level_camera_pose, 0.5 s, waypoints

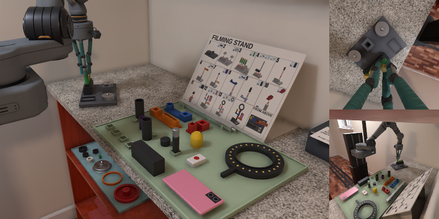R -330 385 1189, 0 100 -1, 16 -1 -99, 17. Camera 1386, 0 43 90, 100 1 0
R418596547500600499516499401017

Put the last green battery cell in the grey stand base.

R417598548499600500516500401012
